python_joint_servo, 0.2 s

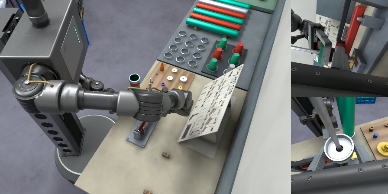R joints 86 4 -133 64 -35 69 -164, 452 -37 116, -72 40 -57, 49 87 0, 65. L joints -22 -7 -34 99 5 7 73, 401 -53 79, 90 -43 0, 0 0 -100, 0. Torso joints 721. Base. Camera 472 -693 1109, -4 58 -82, 100 4 -2
right.servo_j([1.499, 0.071, -2.325, 1.111, -0.607, 1.200, -2.869])
right.gripper.move(0.065)
left.servo_j([-0.377, -0.118, -0.593, 1.726, 0.088, 0.129, 1.280])
left.gripper.move(0.000)
torso.move(0.721)
base.move(0.000, 0.000, 0.000)

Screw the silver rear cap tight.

right.servo_j([1.505, 0.052, -2.343, 1.099, -0.609, 1.217, -2.875])
right.gripper.move(0.057)
left.servo_j([-0.377, -0.116, -0.592, 1.728, 0.087, 0.127, 1.283])
